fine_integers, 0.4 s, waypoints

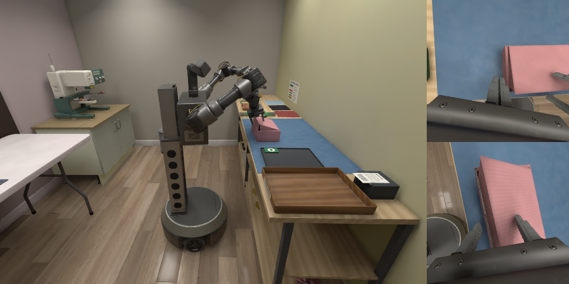R 511 76 122, 34 32 -89, 94 -8 33, 72. L 563 252 184, 32 -13 -94, -34 -94 1, 2. Base. Camera 100 -1305 615, 5 90 -42, 100 -6 -2
51099,7567,12178,21832,21221,7419,7193,56288,25179,18384,29810,-5176,5287,167,0,0,0

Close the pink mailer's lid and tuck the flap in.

50087,7698,9811,22125,21375,7112,7177,56298,25209,18367,29850,-5204,5273,584,1,0,0
